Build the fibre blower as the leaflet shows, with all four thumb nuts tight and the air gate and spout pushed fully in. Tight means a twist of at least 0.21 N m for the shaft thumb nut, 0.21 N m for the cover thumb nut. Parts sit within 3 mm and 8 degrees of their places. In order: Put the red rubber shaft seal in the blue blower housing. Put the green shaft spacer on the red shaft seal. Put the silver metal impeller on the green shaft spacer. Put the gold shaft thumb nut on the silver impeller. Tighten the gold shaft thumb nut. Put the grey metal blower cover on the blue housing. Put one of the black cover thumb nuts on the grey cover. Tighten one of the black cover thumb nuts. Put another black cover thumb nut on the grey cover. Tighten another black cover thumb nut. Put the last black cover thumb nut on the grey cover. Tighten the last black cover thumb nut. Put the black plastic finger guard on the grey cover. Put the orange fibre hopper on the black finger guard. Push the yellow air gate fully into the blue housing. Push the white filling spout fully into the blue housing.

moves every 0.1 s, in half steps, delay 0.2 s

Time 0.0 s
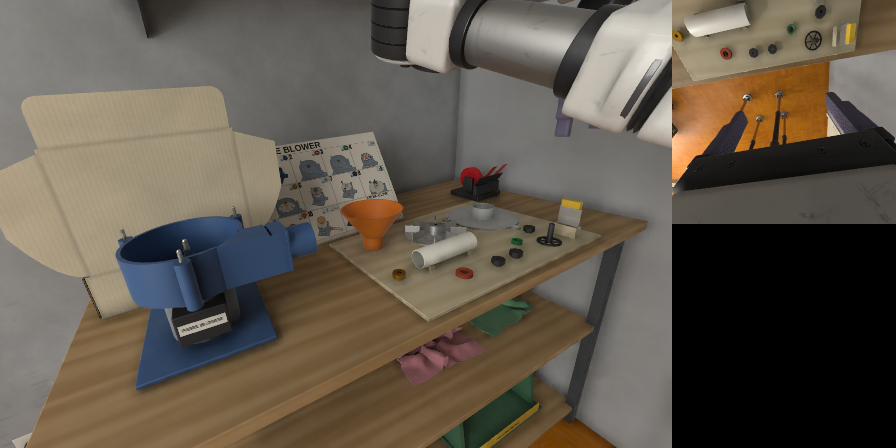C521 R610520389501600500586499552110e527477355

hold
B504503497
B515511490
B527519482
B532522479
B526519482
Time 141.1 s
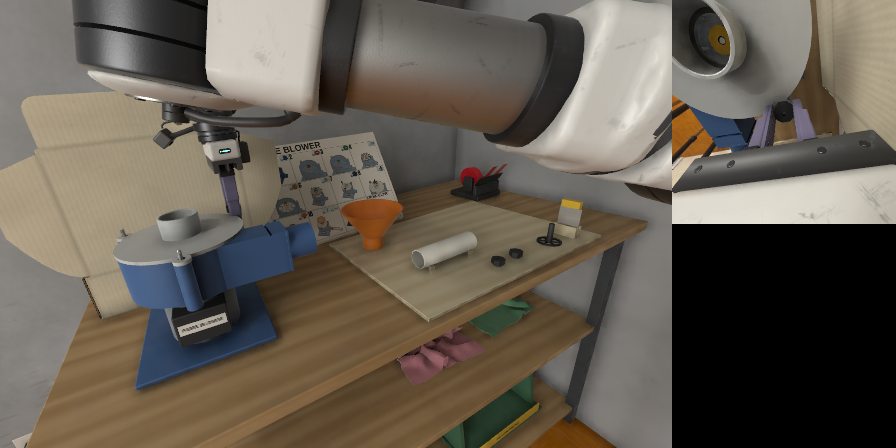C521 R451542384500600500464500593025e481487298

R502500499499604498500
R502500499499604498500e498512501
R502500499499604498500
R502500499499604498500e498510501
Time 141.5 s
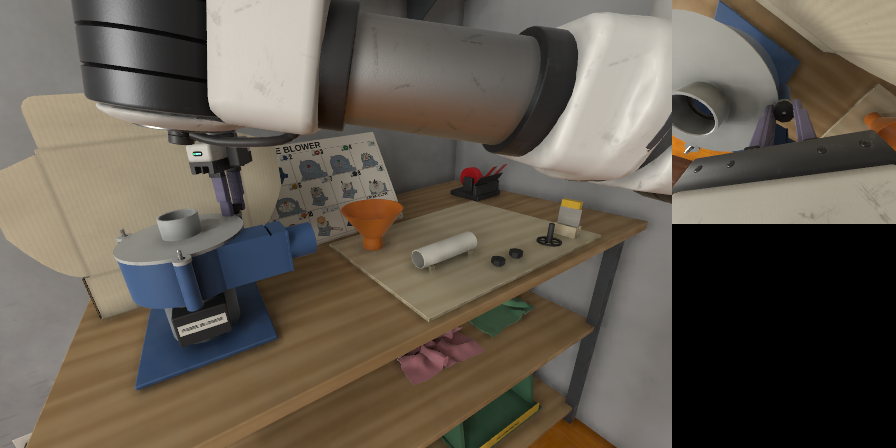C521 R451542384500600500541500591025e480490298

R502500499499604498500
R502500499499604498500e498510501
R502500499499604498500
R501500497499604498500e498508501
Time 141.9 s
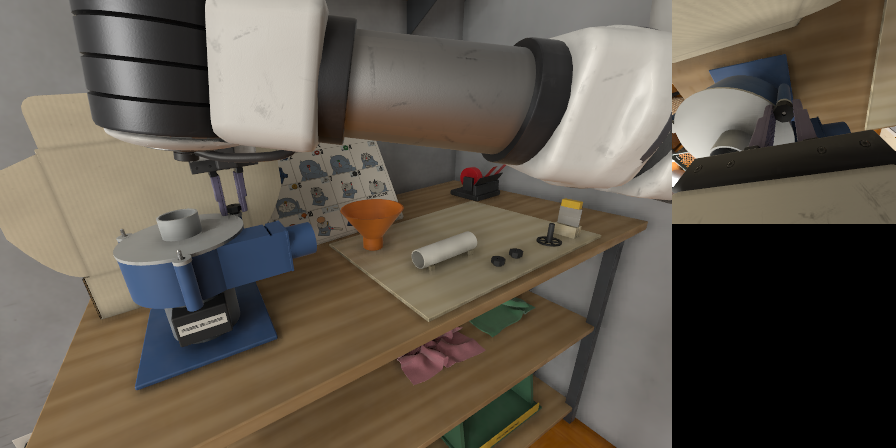C521 R451542384499600500593500536025e480492298

R501498497499604498500
R501498497499604498500e499504503
R502498499499606498500
R499498498499606498500e499506503
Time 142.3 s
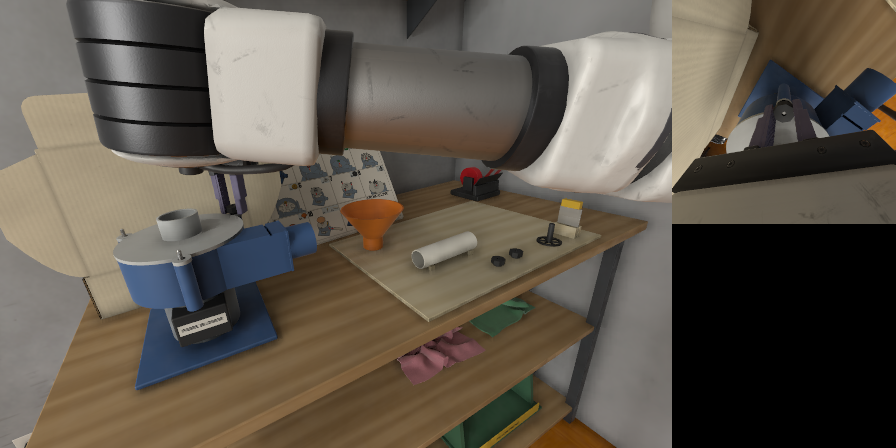C521 R451542384499600500588501452025e479495298

R499500498499606498500
R499500498499598498500e499506503
R500500500499562498500
hold
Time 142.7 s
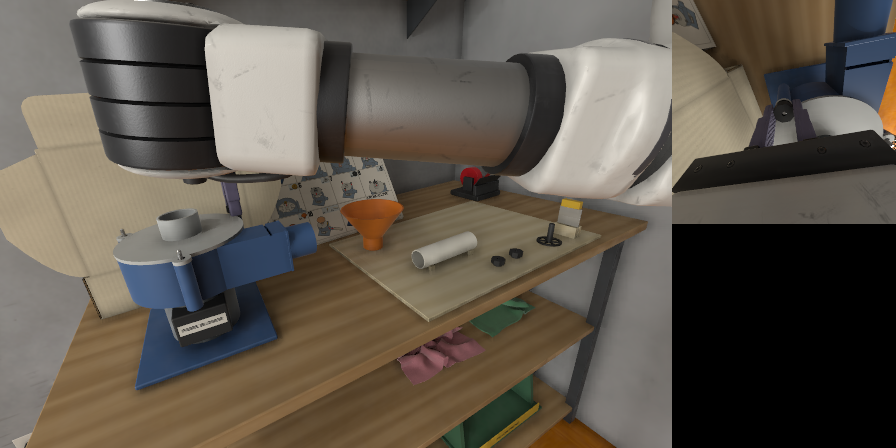C521 R451542384499600500538500407025e479496299

R500500500500508500500
hold
hold
R500500500500502500514
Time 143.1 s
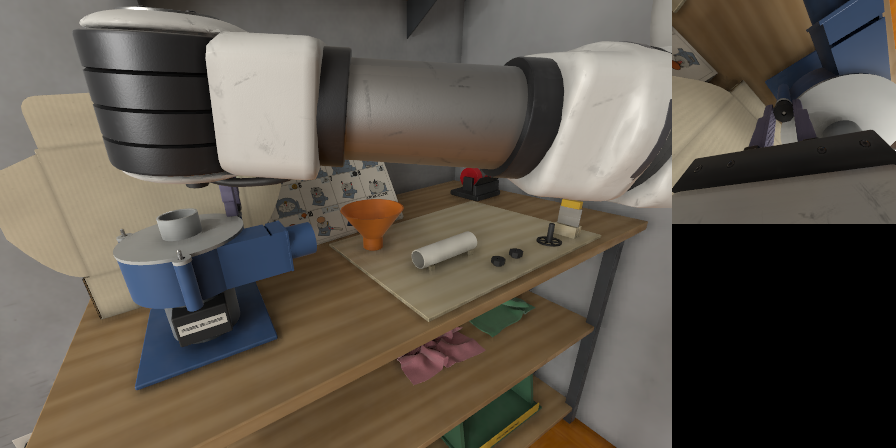C521 R451542384500600500512500401025e479497299

hold
hold
hold
hold
hold
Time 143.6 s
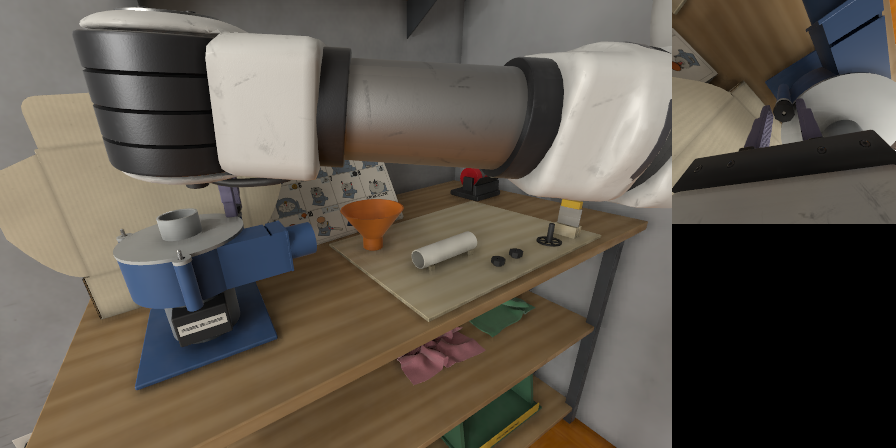C521 R451542384500600500511500401039e479497299

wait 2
R500488500
R504474500500500500503
R521464500500492500500
R543464505500480500500e504474495
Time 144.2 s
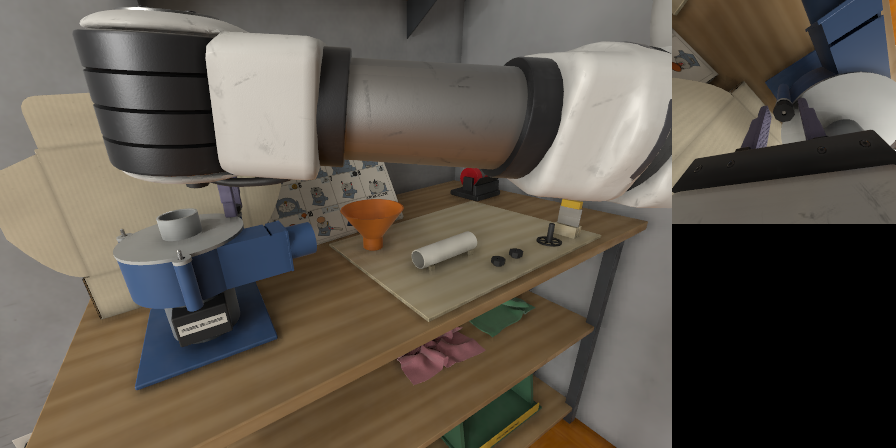C521 R451541384500600500511500401039e479496299

R570482508500472500500e503482492
R590506512500470500500e501494493
R599522511500470500500e499504494
R599528511500470500500e499506498
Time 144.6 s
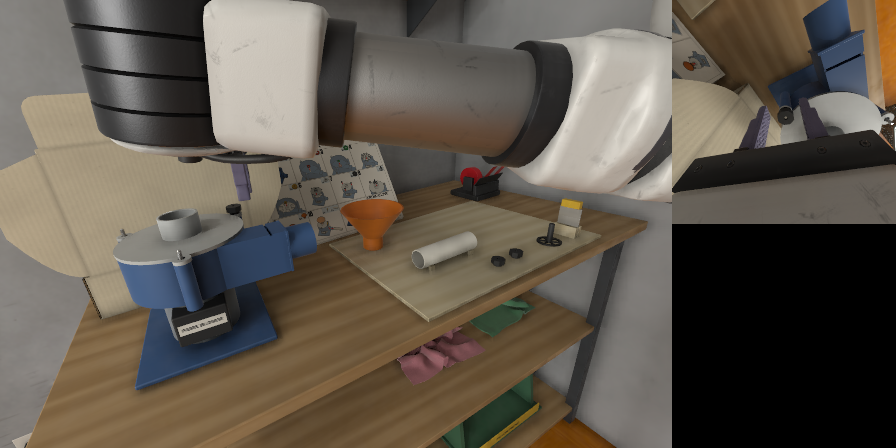C521 R460535385500600500523500403042e480492298

R599530511499470498500e499504507
R599532511499470498500e499504512
R599532511500470500500e499504516
R598532514500470500500e500506525
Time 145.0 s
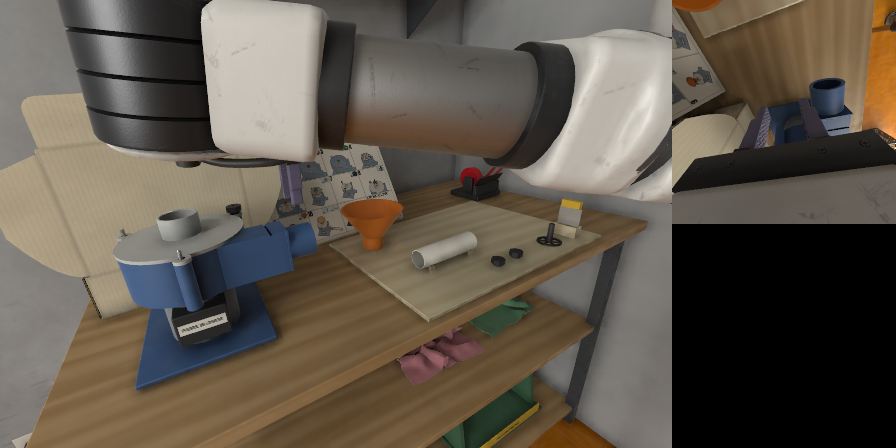C521 R481541387500600500545500411042e479493298

R597532512500470500500e501504531
R597532512499470498500e502500533
R597530512501472497500
R599530511500472500500
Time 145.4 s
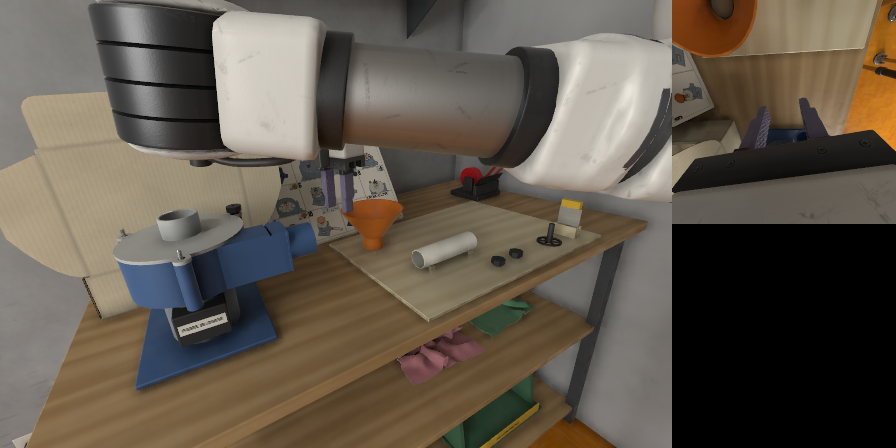C521 R503548390499600500564500423042e480494303

R599532511500470500500
R599532511500470500500e511500560
R597532512500470500500e516496566
R597530512500470500500e518502569
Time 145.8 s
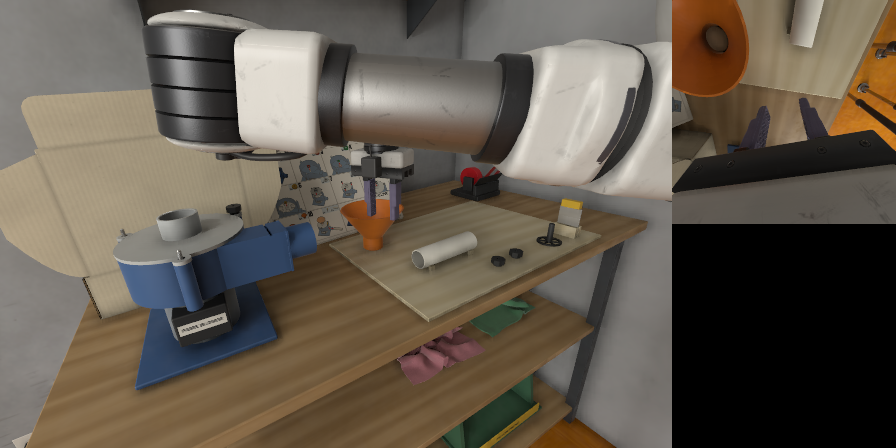C521 R524555393499600500579500439042e481494313

R597532512502472499500e521508570
R597532512502472499500e528508575
R597532512500470500500e532510578
R599530511499470498500e541514582
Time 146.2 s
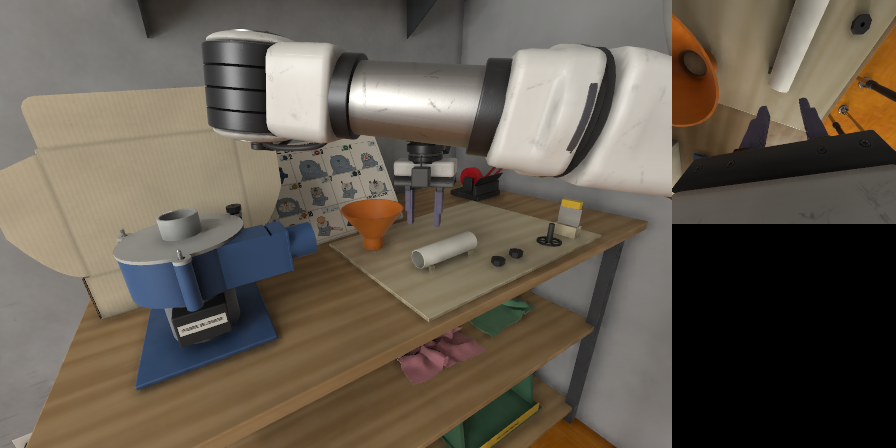C521 R545561395499600500590501457042e485494329

R600532513499470498500e545514581
R597532512500470500500e551512580
R597530512502472499500
R597530512502472499500
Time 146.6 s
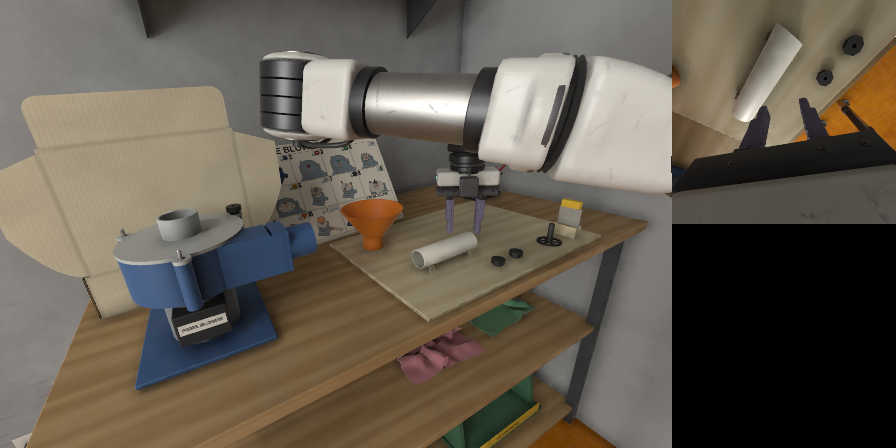C521 R567569398500600499598500478042e494497347

R590530512500472500500
R580526510500476500500e557514556
R557518506502484499500
R536510504502490499500
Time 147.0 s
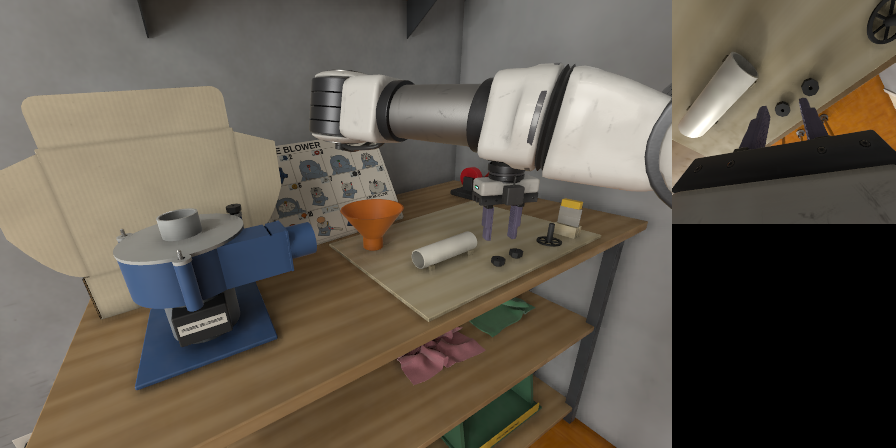C521 R587575401500600500600500500042e507501363

R515504503500494500500
hold
R500500500
hold
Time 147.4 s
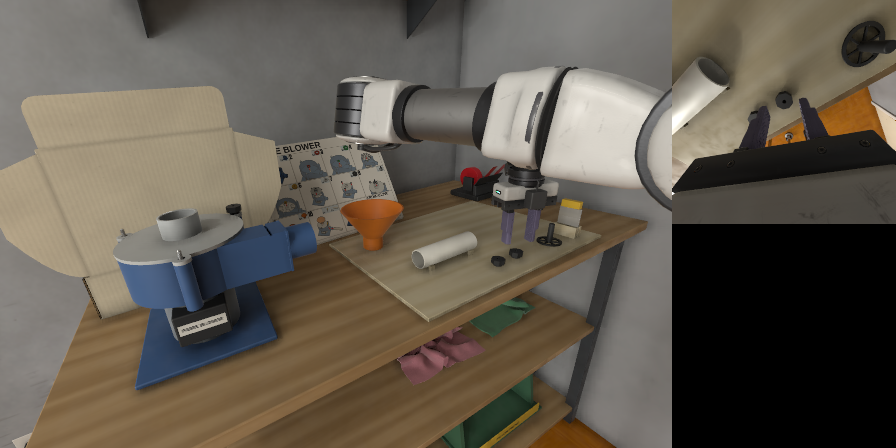C521 R596578402500600500600500509042e514503369

R500502500
R500508500
R499516498
R499530498
R502538499
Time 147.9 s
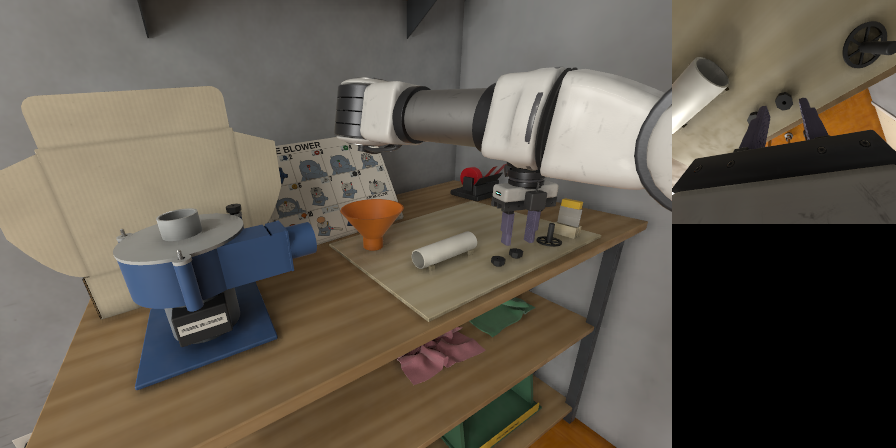C521 R596579402500600500600500509042e514503369

R502532499
R500522500
hold
R500504500
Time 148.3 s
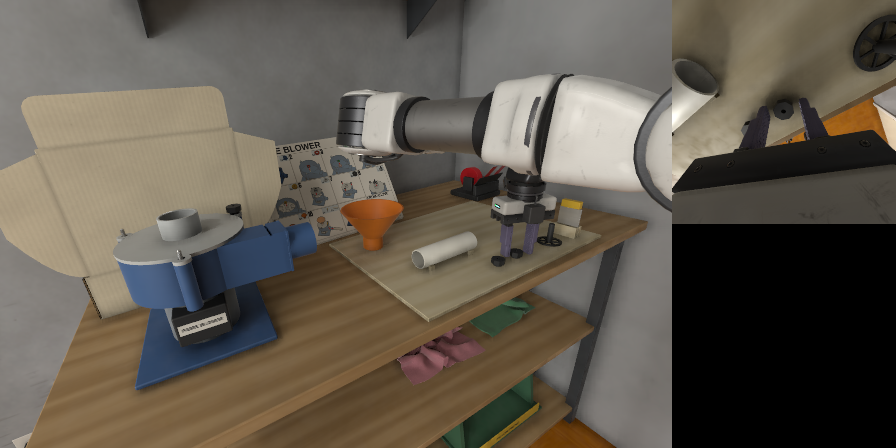C521 R596586401500600500600500509042e514507369

R500502500500500500460
R500500500500500500460
R500500500500500500460
R500500500500500500460
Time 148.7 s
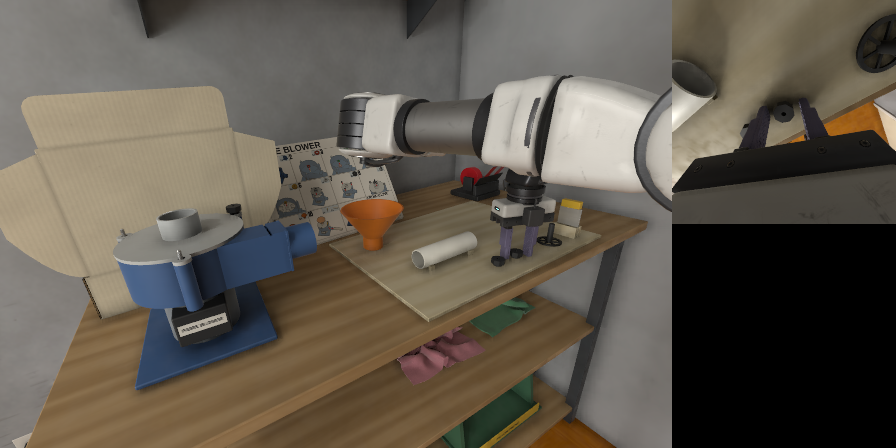C521 R596587402500600500600500509042e514508370

hold
hold
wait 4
R500486500500498500500
R497470499500496500500e493478495
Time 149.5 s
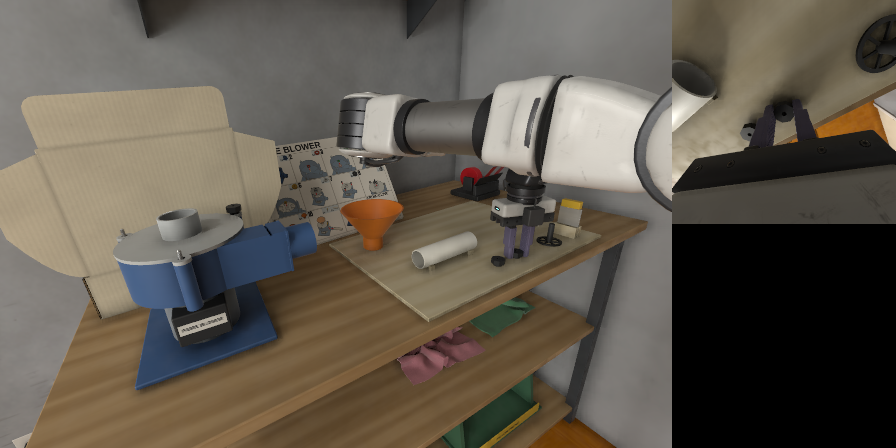C521 R596587402500600500600500509025e514508370

R483448493500488500500e480464483
R463432486500480500500e465458468
R440432475500474500500e445456447
R422444467500470500500
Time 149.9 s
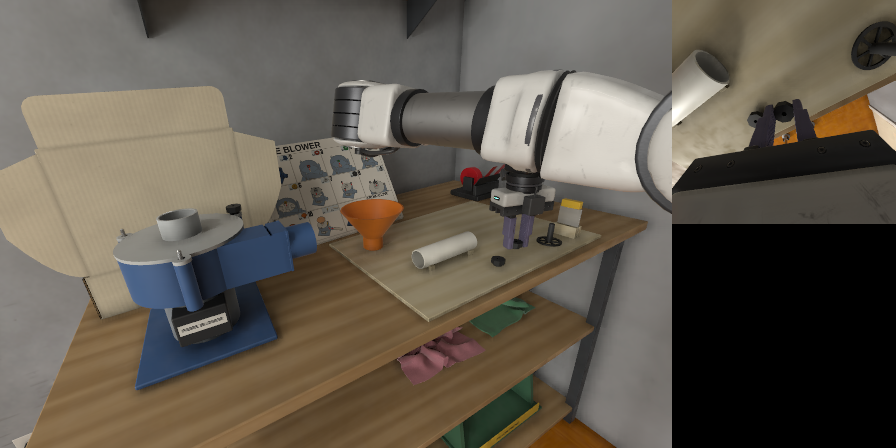C521 R594579401500600500599500515025e513504368

R410454461498468501500
R406460459498468501500e432472409
R404466460498468501500e437472402
R403470461500468500500e446478397
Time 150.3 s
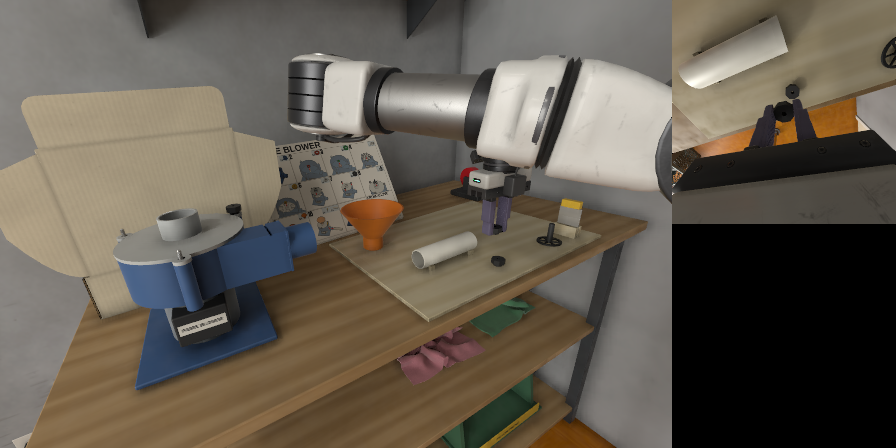C521 R577567393500600500593500537025e499496354

R403470461500468500500e452482392
R404470460498468501500e458484389
R403472458498468501500e468486388
R404472460498470501500e474486385
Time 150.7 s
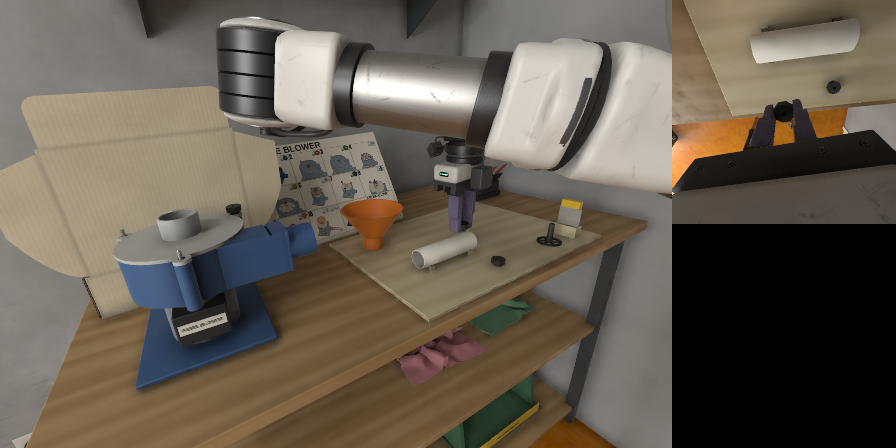C521 R555560385500600500581499558025e486491331

R404470460500470500500e484490388
R403470458500468500500e494488390
R403470461498468501500
R403470461498468501500
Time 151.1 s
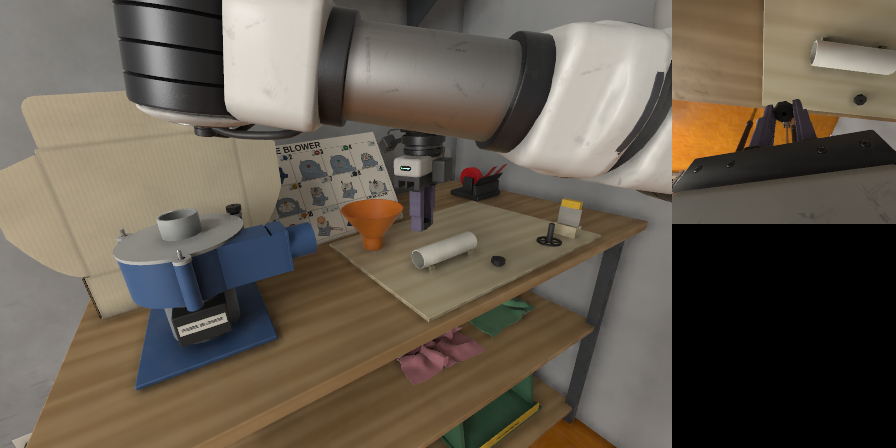C521 R534553376501600500565499576025e481489306

R404472460498470501500
R404472460500470500500e515490417
R404470460501468502500
R403470461501468502500
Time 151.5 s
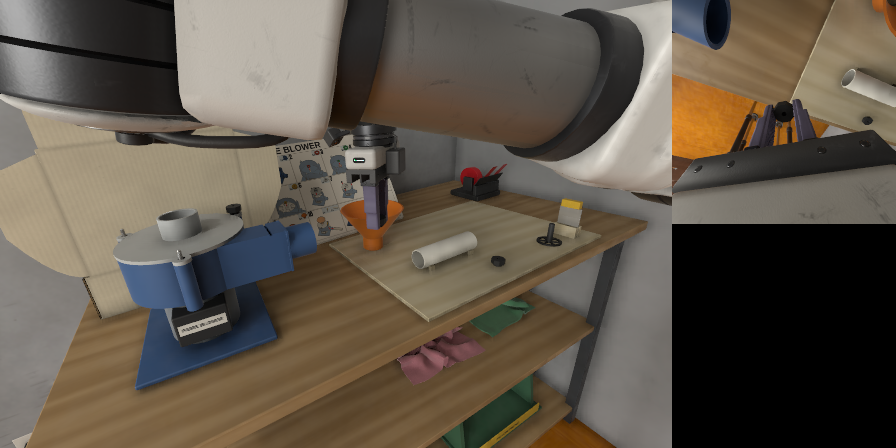C521 R513547367501600500546500589025e482488284

R403470461498470501500
R403472461498468501500e519490454
R404472460498468501500e519486458
R403470458500470500500e518488466
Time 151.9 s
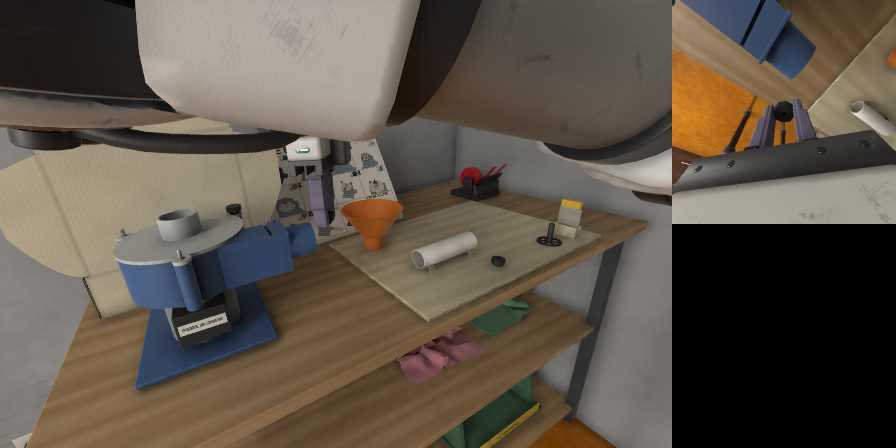C521 R492540358501600500523500597025e485487269

R402470459501470502500e515492472
R403472461499468503500e511490483
R403472461498468501500e508490489
R404474460500468500500e504492495
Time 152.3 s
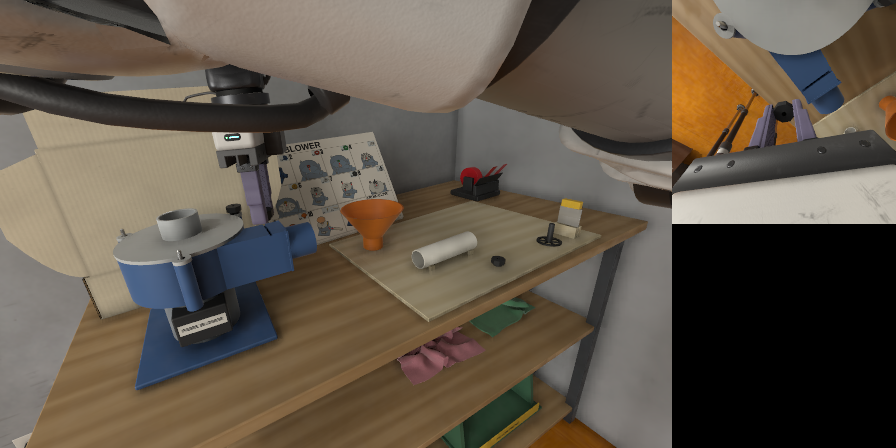C521 R471534349500600500500500600025e489484261

R408480462501468502500e502494499
R420488468499472503500e500494504
R451506480498482501500
R480520492500492500500
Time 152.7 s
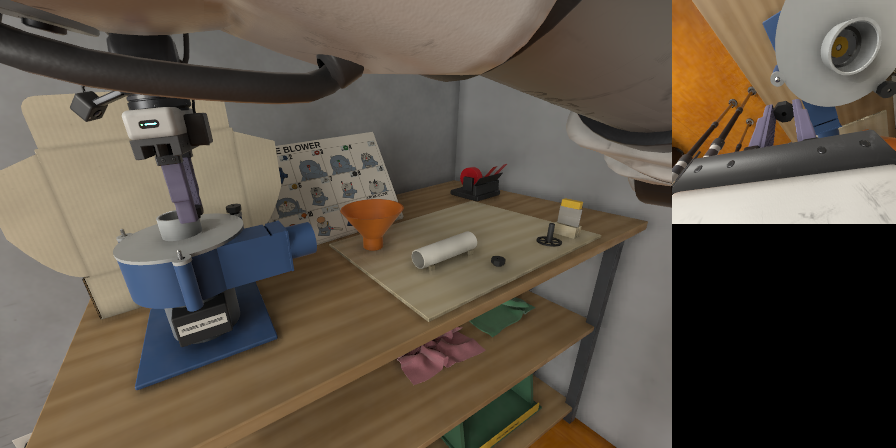C521 R450529341500600500476500597025e490483260

R496518500
hold
hold
hold
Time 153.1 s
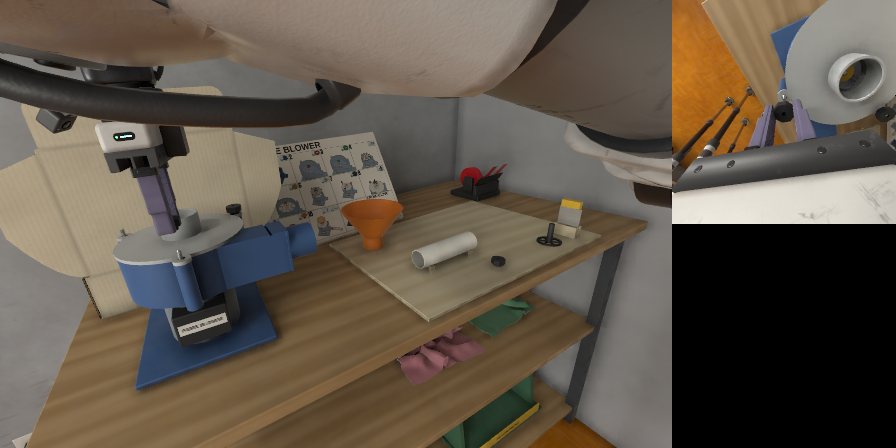C521 R446532339500600500470500596025e490484260

R502510499
R503520501
R503526501
R501526502
R500520500
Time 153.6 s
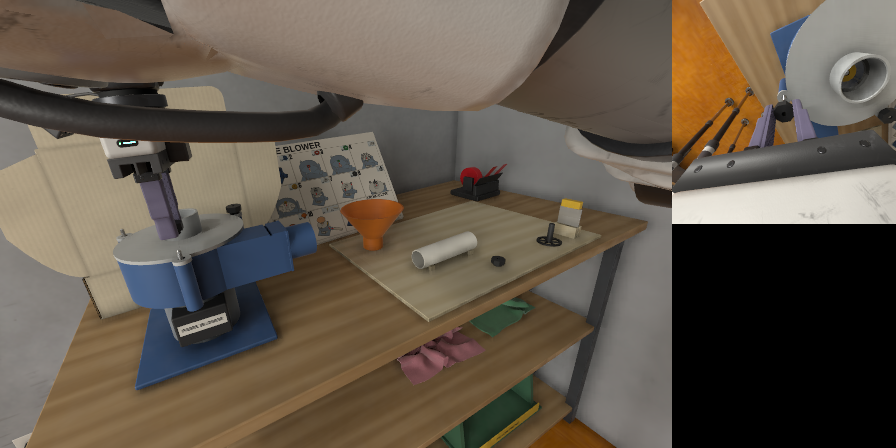C521 R446534339500600500471500596025e489485260

R500510500
R499506498
R500508500
R500510500
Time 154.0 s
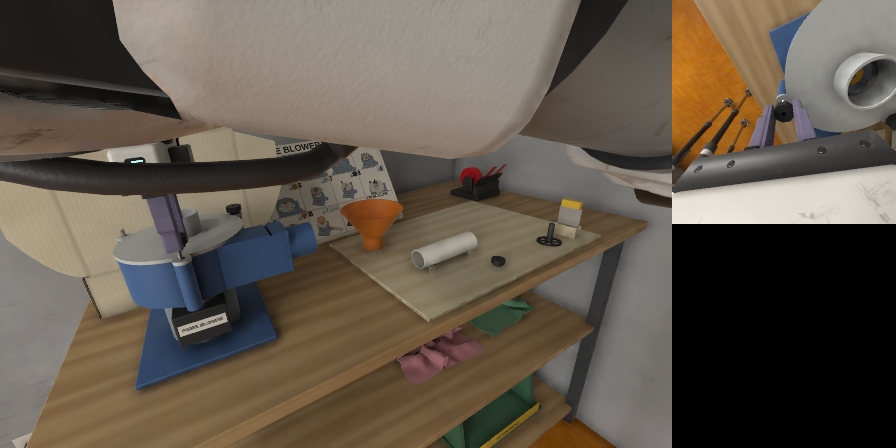C521 R446538339500600500471500596025e489487260

R500512500
R500512500
R500510500
hold
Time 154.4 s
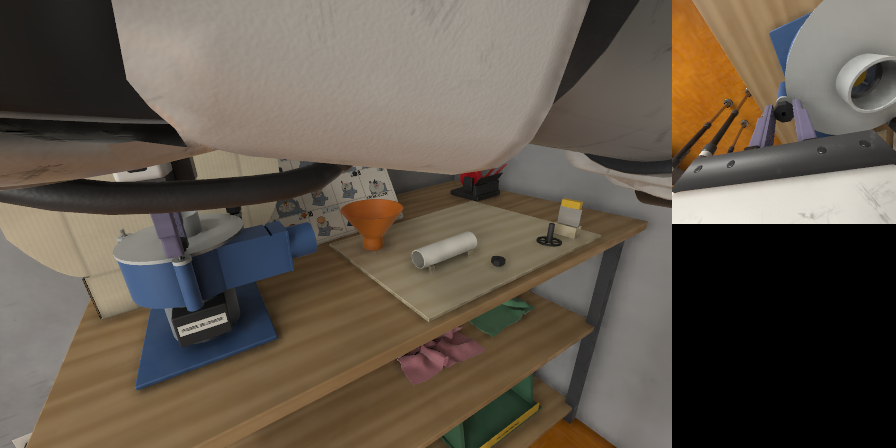C521 R446540339500600500471500596025e489489259

R502502499
hold
hold
R503502501500544500500e500500500
R503502501500588500500
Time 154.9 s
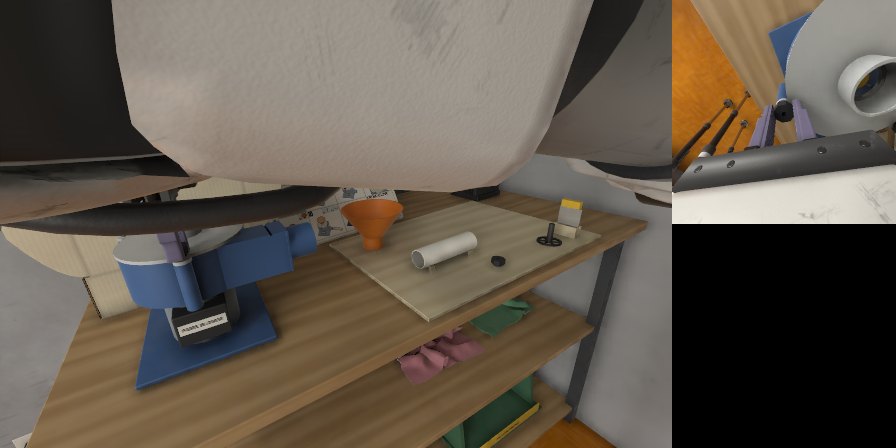C521 R446541339500600500471500596025e489489259

R502502499500606500500e498516496
R502500499500606500500
R502502499500608500500e496520500
R502502499502608499500e497516499
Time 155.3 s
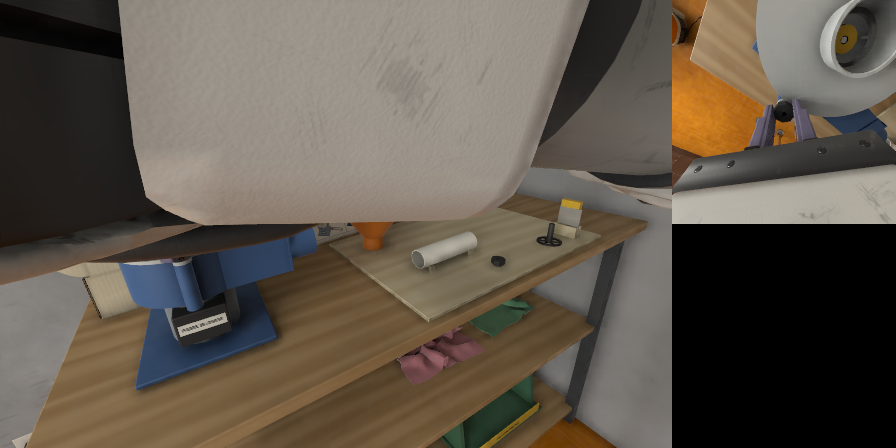C521 R446541339500600500531500595025e488491259

R502502499502608499500
R502502499501608497500e497516499
R502500499499608498500
R500500500501608497500e499514498
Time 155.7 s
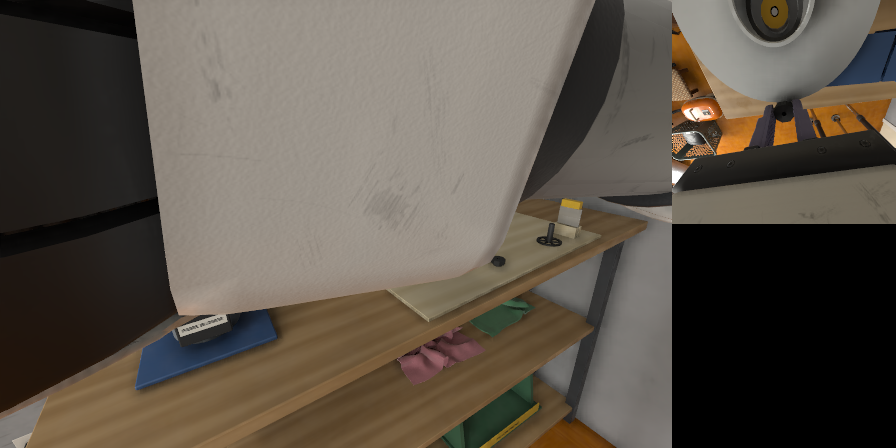C521 R446541339500600500590500545025e488495259

R500500500501606497500
R500500500499606498500e498512501
R500500500499606498500
R500500500501606497500e498508501
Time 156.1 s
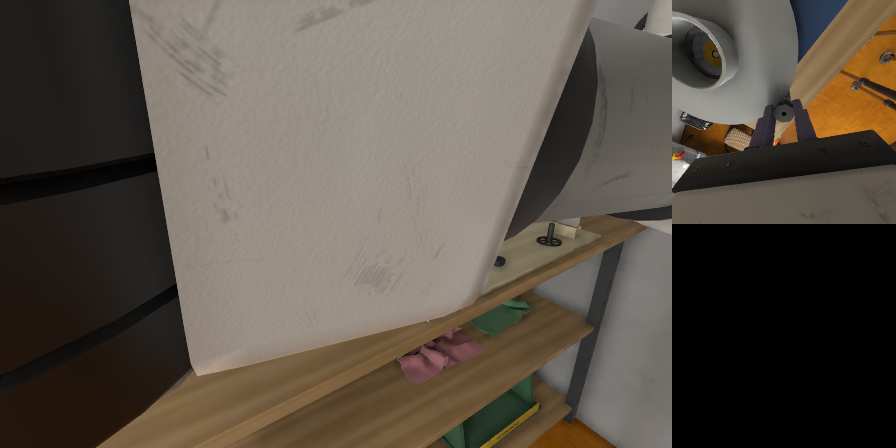C521 R446541339500600500594500467025e487498260

R500500500499606498500
R498500501500608500500e500500500
R498500501499608498500e504482498
R498500501499606498500e504482498
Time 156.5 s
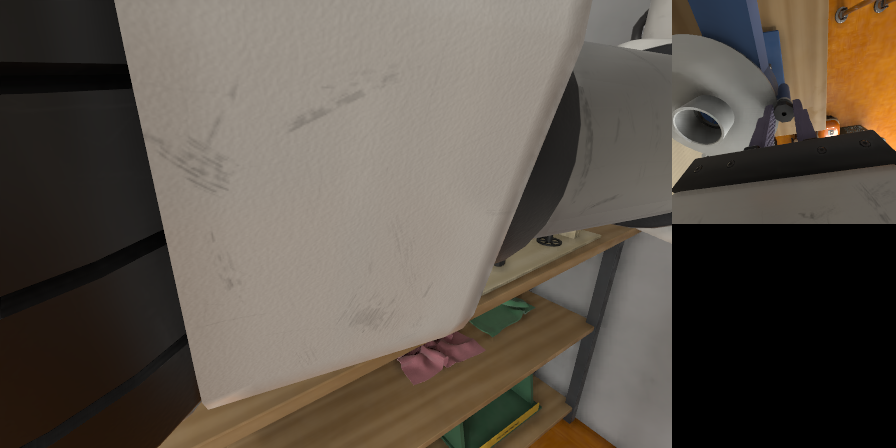C521 R446541339500600500542500409025e487500260

R498500501502606499500
R498500501502606499500e498510501
R498500501500606500500
R498500501500600500500e497506504
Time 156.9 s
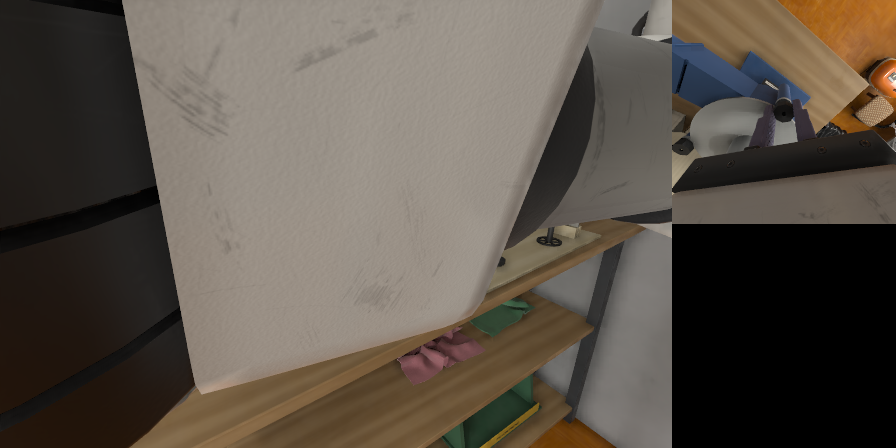C521 R446541339500600500464500407025e487499259

R499500503501562497500
R499500503500522500500
R499500503500504500500
hold
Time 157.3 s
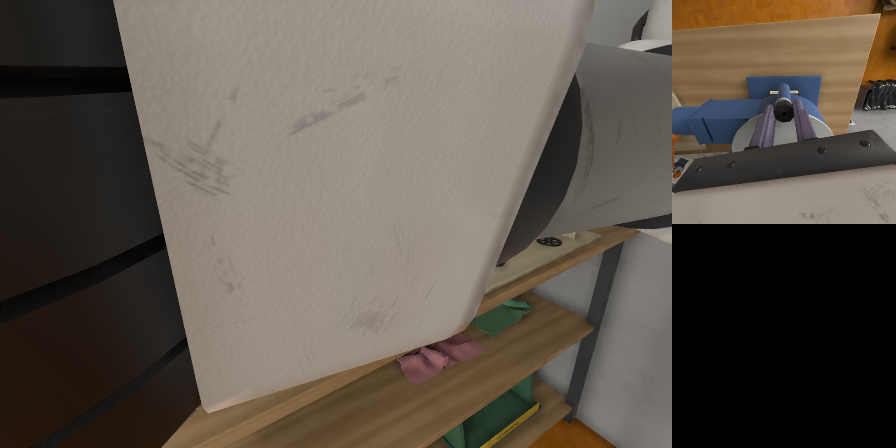C521 R446541339500600500419500441025e487500260

R499500503500498500510
R499500503500498500509
hold
hold
R500500500500492500500
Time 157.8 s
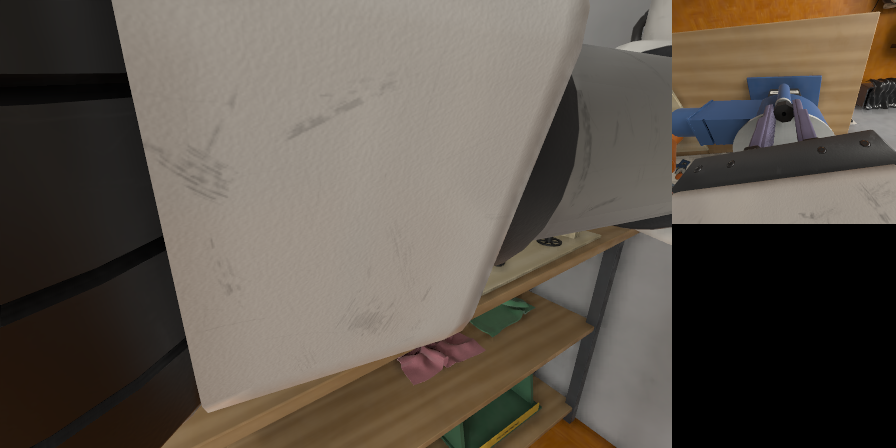C521 R446541339500600500419500441027e487500260

R500500500500456500500e503494496
R500500500500418500500
R500500500500400500500e502488499
R500500500500396500500
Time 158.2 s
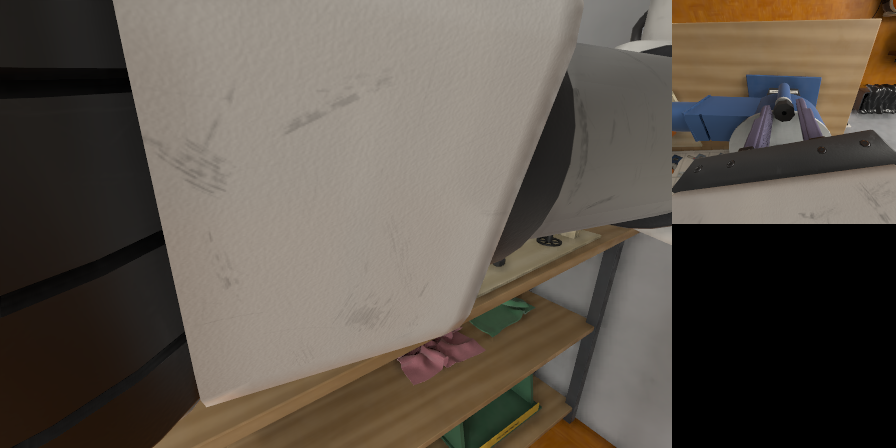C521 R446541339500600500428500431034e487500260

R502500499500394500500e502490499
R502500499500394500500
R500500500498396501500e504484498
R500500500498396501500
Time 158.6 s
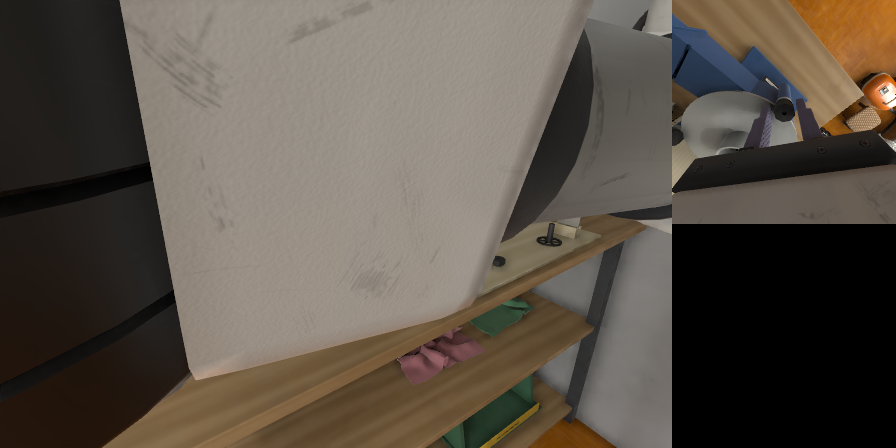C521 R446541339500600500496500400034e487498260

R500500500500396500500e504484498
R500500500500396500500
R499500498498394501500e503484501
R500500500500394500500e503484501
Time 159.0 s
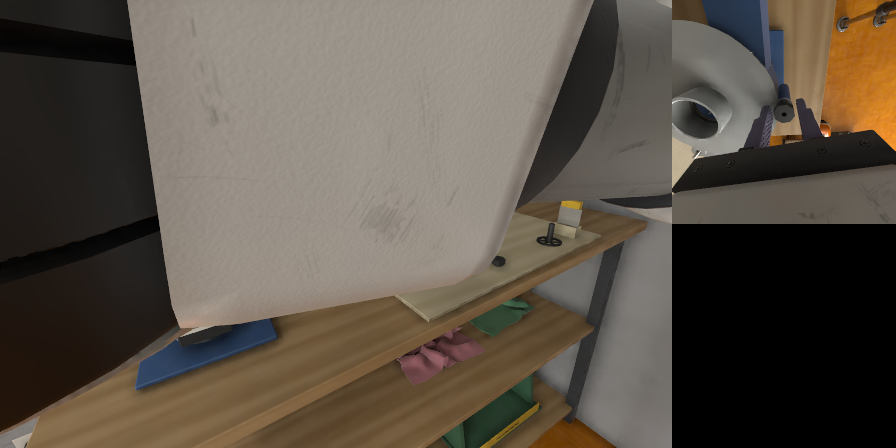C521 R446541339500600500568500427034e488495259

R500500500500396500500
R500500500500396500500e504480500
R500500500498396501500
R502500499498396501500e506478499
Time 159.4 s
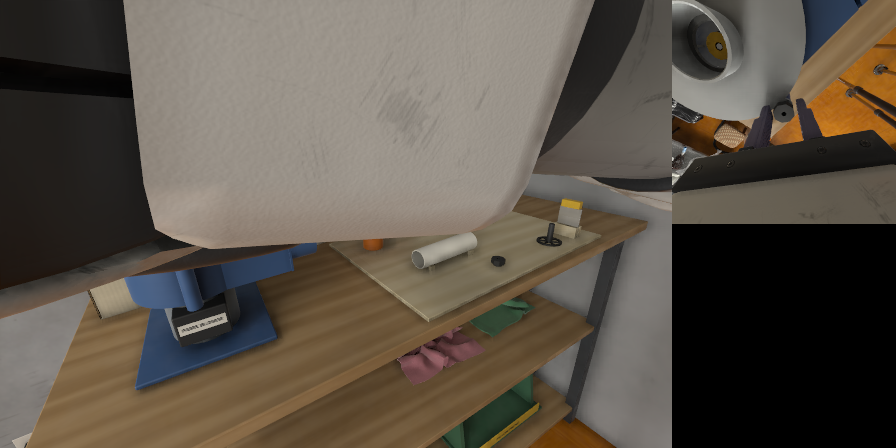C521 R446541339500600500600500496034e488492259

R502500499500396500500
R499500498500394500500e505480502
R498500501500394500500
R500500500500396500500e506474503
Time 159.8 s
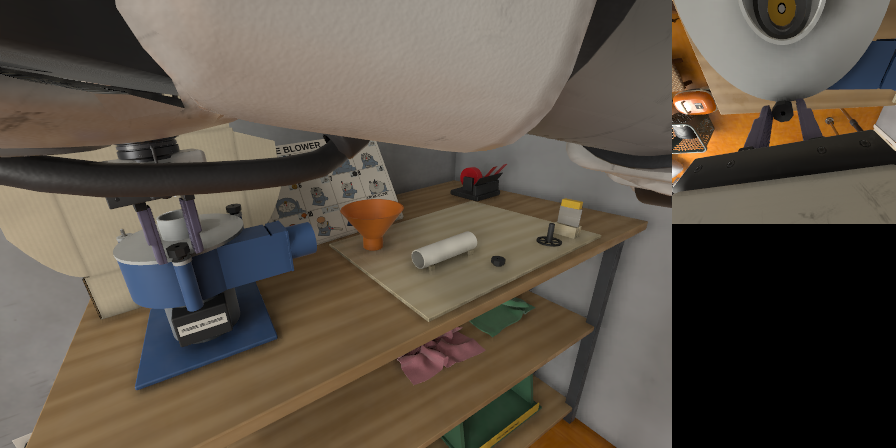C521 R447541339500600500566500575034e490486260

R500498500500396500500
R502500499498396501500
R500500500500396500500
R500500500500396500500e499504498
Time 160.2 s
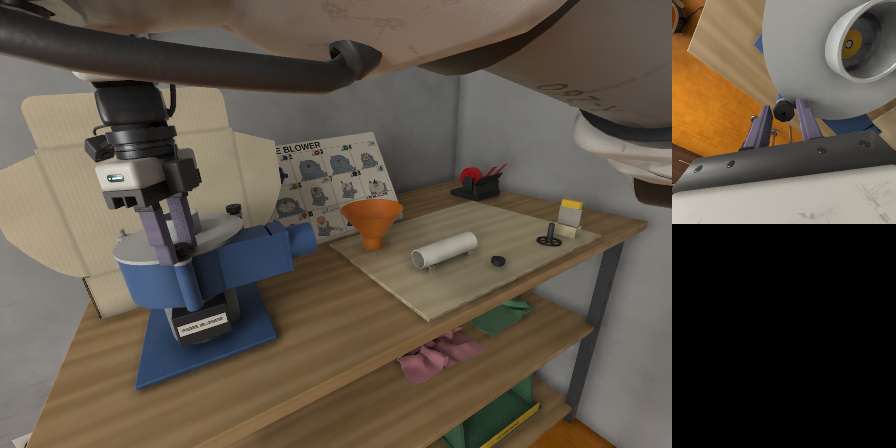C521 R446541339500600500504500600034e491482260

R500500500500394500500
R500500500498394501500
R500500500498396501500e500502500
R502500499500404500500
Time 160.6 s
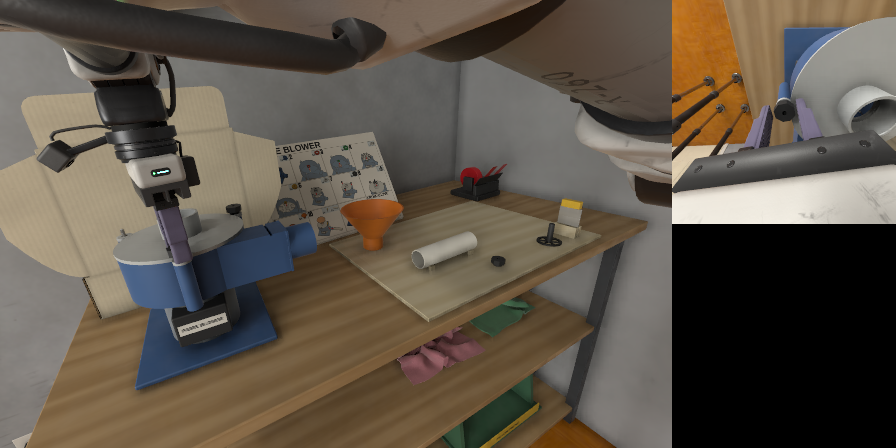C521 R446541339500600500432500573034e491481260

R502500499500440500500
R500500500500478500500
R500500500500496500500
R500500500500500500466
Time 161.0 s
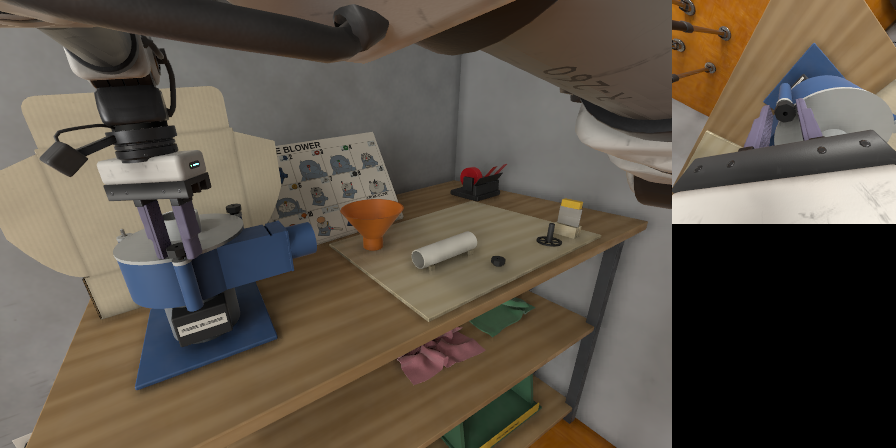C521 R447541339500600500402500517034e491481260

hold
R500500500
hold
hold
hold
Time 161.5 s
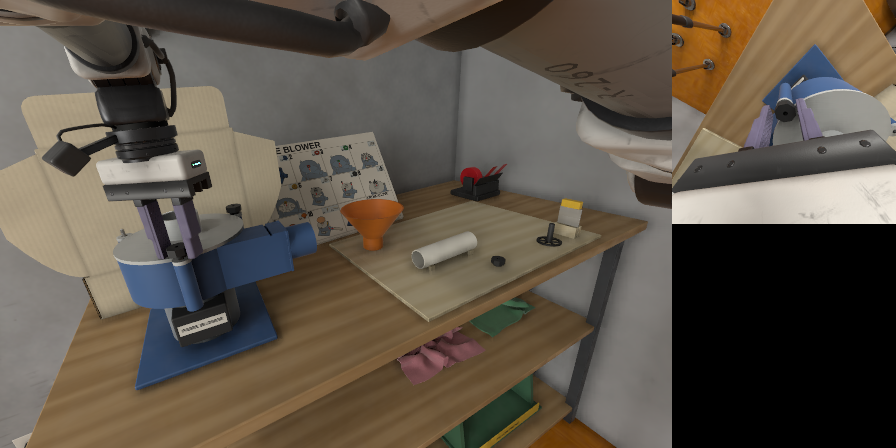C521 R447541339500600500401500516034e491481260

R502500499500508500500
R502500499500544500500
R502500499500582500500e495518496
R502500499500602500500
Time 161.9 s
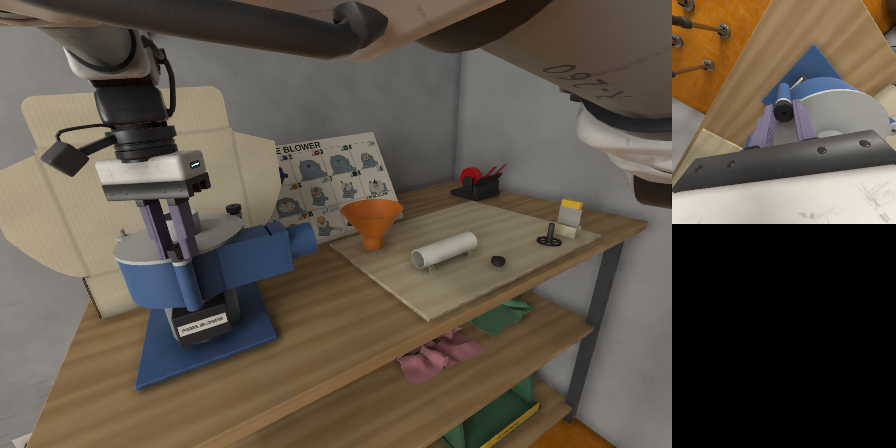C521 R446541339500600500402500518025e491481260

R502500499500606500500e494524497
R502500499502606499500e495520498
R504500498501606497500
R504500498499606498500e496520497
